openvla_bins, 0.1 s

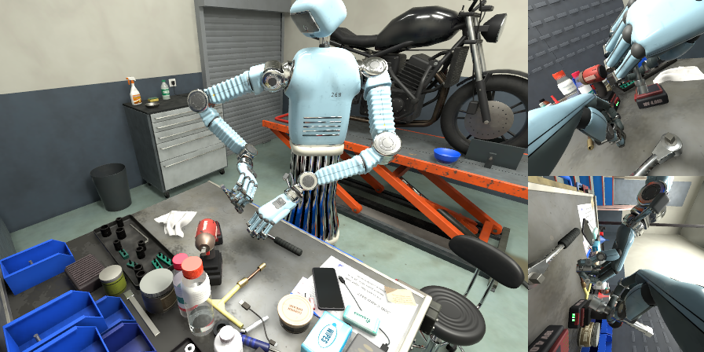R -102 93 993, -64 75 -16, 49 23 -84, 8, tips 17 74 127, 25 98 127, 6 99 127, -12 101 122, -27 96 106. L -13 193 989, -14 76 63, 81 -28 52, 14, tips 16 -75 127, 25 -104 127, 6 -107 127, -11 -99 123, -28 -101 106. Camera 702, -1 -89 -46

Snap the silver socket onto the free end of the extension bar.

136 126 132 126 114 134 0 128 128 128 128 128 128 128 128 128 128 128 128 128 128 128 128 128 128 128 128 128 0 128 128 128 128 128 128 128 128 128 128 128 128 128 128 128
